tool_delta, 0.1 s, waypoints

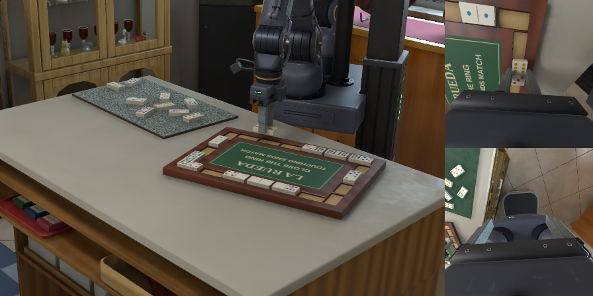R 65 397 2301, 0 100 0, 35 0 94, 110. L 127 654 1748, 0 100 1, 45 -1 89, 27. Base. Camera 713, 1 38 92, 100 -3 0

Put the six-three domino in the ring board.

R500500500 L486496507500499502488 B500500500
